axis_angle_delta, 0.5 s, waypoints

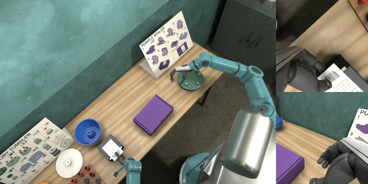R 561 -237 972, -9 57 -82, 99 15 0, 36, tips 15 22 124, 21 72 125, 4 72 125. L 560 335 877, 94 -2 -34, 34 -1 94, 9, tips 16 -35 124, 21 -59 126, 4 -59 125. Base. Camera 240 305 2067, 38 -27 -89, -74 -66 -11

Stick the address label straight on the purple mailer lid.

right thumb: 0.0 0.0 0.0; index: 0.0 0.0 0.0; middle: 0.0 0.0 0.0
left position: 0.0 0.0 0.0; gripper: 0.0; thumb: 0.0 -0.6 0.0; index: 0.0 0.9 0.0; middle: 0.0 0.8 0.0
base: 0.0 0.0 0.0
